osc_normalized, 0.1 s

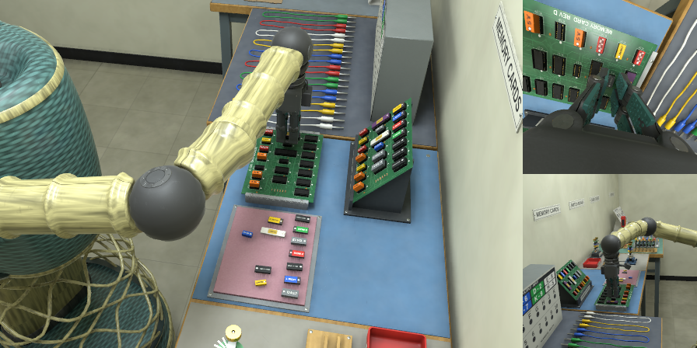R 476 428 62, 0 0 -100, -40 92 0, 16. Camera 989 -457 911, -40 60 -69, 83 55 0

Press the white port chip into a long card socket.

[0.053, -0.117, 0.018, -0.002, 0.000, -0.007, 0.72]
